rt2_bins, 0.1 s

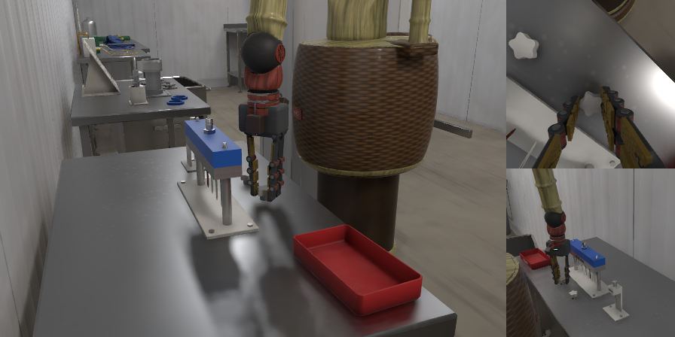R 400 306 34, 0 0 -100, -71 71 0, 32. Camera 689 1180 389, -28 -91 -32, -96 30 -2

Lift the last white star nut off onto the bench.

0 128 128 126 128 128 128 162
